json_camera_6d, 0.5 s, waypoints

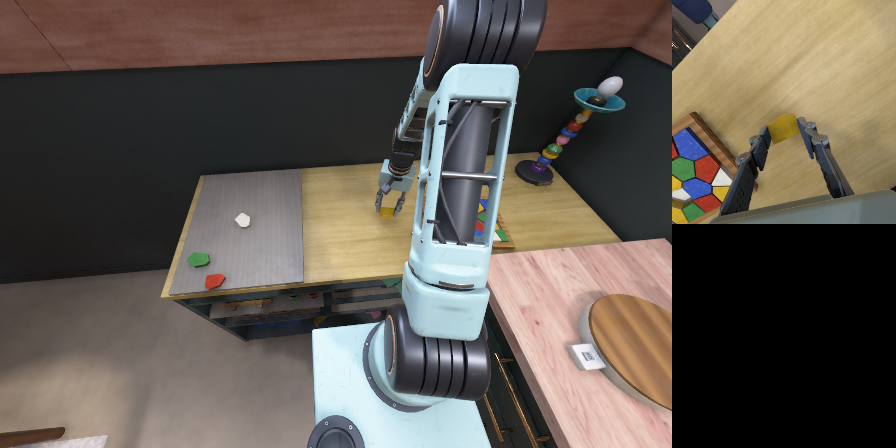R 180 -55 830, 0 58 81, -95 -26 18, 48. Base. Head -6 54. Camera 1540, 0 -58 -81
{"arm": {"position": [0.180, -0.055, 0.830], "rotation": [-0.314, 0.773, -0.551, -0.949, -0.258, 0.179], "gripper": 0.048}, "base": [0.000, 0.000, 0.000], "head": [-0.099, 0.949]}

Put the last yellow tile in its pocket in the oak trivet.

{"arm": {"position": [0.379, -0.041, 0.818], "rotation": [-0.169, 0.801, -0.574, -0.986, -0.139, 0.096], "gripper": 0.038}, "base": [0.000, 0.000, 0.000], "head": [-0.101, 0.946]}
